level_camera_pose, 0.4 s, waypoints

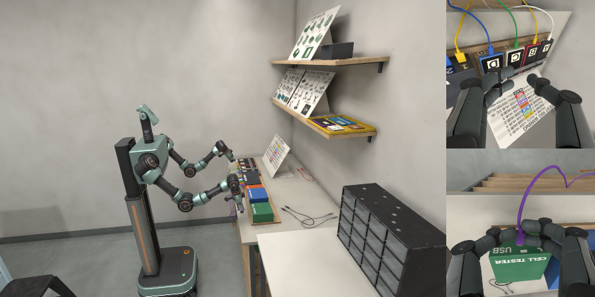R 47 902 1244, 17 98 11, -13 -9 99, 5, tips 0 -13 129, 12 9 130, -12 11 131. L 23 785 1828, 37 72 59, -14 -59 80, 18, tips 0 18 145, 12 -17 146, -12 -17 147. Base. Camera 1800, -3 35 93, 100 8 0
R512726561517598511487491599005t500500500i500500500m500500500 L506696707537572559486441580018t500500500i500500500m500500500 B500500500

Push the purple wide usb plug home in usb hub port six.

R514734553518598502486501599000t500511494i500492495m500490494 Li500499500
